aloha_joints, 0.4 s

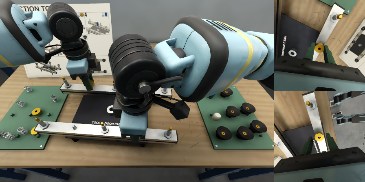R joints 121 13 -83 119 -84 95 -159, 345 2 957, 0 0 -100, -100 9 0, 43. L joints 122 37 -87 99 93 -94 161, 518 170 949, 0 0 -100, 99 14 0, 28. Torso joints 384. Base. Head 0 50. Camera 200 0 1282, 65 0 -76, 0 -100 0
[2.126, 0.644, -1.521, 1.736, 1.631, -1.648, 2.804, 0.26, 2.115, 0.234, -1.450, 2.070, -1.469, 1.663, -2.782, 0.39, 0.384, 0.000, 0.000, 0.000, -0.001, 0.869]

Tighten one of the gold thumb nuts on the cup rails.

[2.119, 0.645, -1.523, 1.737, 1.624, -1.642, 2.804, 0.00, 2.095, 0.236, -1.470, 2.075, -1.497, 1.651, -2.781, 0.39, 0.384, 0.000, 0.000, 0.000, -0.001, 0.870]
